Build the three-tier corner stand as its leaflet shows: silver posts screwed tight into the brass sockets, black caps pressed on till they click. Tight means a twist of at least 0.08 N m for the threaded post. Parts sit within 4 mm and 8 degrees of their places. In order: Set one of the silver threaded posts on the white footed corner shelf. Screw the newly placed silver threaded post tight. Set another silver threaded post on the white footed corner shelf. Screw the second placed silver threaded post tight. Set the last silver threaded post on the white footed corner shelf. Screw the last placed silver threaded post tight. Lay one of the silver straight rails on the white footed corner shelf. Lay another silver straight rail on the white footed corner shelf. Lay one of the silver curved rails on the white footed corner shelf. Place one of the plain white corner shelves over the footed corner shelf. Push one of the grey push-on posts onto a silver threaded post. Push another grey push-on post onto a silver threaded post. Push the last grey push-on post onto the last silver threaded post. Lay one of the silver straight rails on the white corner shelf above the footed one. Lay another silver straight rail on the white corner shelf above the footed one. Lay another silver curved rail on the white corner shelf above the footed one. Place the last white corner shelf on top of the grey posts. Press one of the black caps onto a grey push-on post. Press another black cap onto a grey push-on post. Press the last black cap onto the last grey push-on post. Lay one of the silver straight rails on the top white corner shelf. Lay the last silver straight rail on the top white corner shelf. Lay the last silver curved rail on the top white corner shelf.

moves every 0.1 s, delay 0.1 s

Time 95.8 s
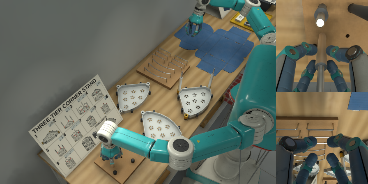C551 R579767583482595475519478404025t500481623i519500623m500519623r481500623e659732599 L469786393500600500488500599019t500516623i518500624m500484624r484500624e537728367

Lt500495500i494500499m500507499r506500499
Lt500500499i496500500m500502499r504500500
Lt500495497i492500496m500509495r508500496
Lt500490494i485500491m500517490r515500491
Lt500485492i480500487m500521487r520500487
hold
Lt500487493
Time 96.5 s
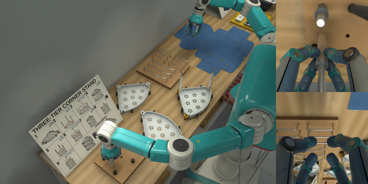C551 R579767583482595475519478404025t500481623i519500623m500519623r481500623e659732599 L469786393500600500488500599011t500513623i513500623m500489623r489500623e537728367

hold
hold
L501491500
L503484501
L511481507500495500500
L521482514500490500500
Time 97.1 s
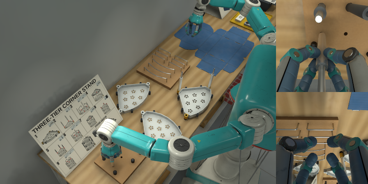C551 R579767583482595475519478404025t500481623i519500623m500519623r481500623e659732599 L470782394500600500487500599010t500512623i512500623m500489623r489500623e537727367

L532486522501485500500
L541490529501481500500
L546492533501478500500
L548492534500477500500
L549493534500477500500e504490496
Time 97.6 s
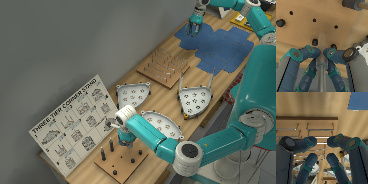C551 R579767583482595475519478404025t500481623i519500623m500519623r481500623e659732599 L490777409500600500455500590010t500512623i512500623m500489623r489500623e542721359

L548493534501477500500e502490500
L548492534501477500500e500492503
L548492534501477499500e497494508
L548493534501477499500e495493513
L548493534500477500500
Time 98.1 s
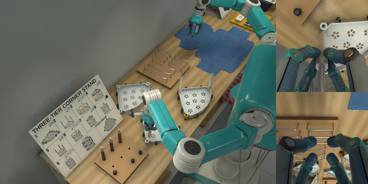C551 R579766583482595475519478404025t500481623i519500623m500519623r481500623e659731599 L516774428500600500422500563010t500512623i512500623m500489623r489500623e543717359

L548493533500477500500
L548492533501477499500
L548492534501477499500
L548492534500477499500
L547493533500477499500
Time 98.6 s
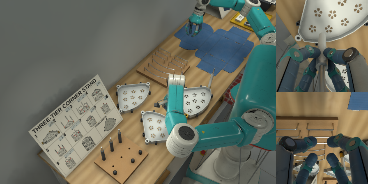C551 R579766583482595475519478404025t500481623i519500623m500519623r481500623e659732599 L539771445500600500404500529010t500512623i512500623m500489623r489500623e538713372

L546493533500477499500e495489543
L542496530500479500500e498488543
L536500524500483500500
L522507514501490499500
L509512505501496499500
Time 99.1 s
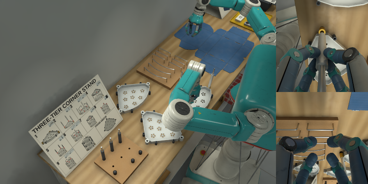C551 R579767583482595475519478404025t500481623i519500623m500519623r481500623e659731599 L562770462500600499400499491010t500512623i512500623m500489623r489500623e535708395

L503509500
hold
L501498500500500500500
hold
L500500500
